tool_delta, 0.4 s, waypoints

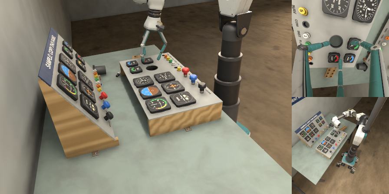R -20 445 1101, -19 98 2, -98 -19 7, 82, tips 0 -48 199, 41 24 200, -41 24 199. Base. Camera 1392, -4 53 85, 100 8 0

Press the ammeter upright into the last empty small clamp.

R499498498500500500501t500500500i500500500m500500500 B513500516
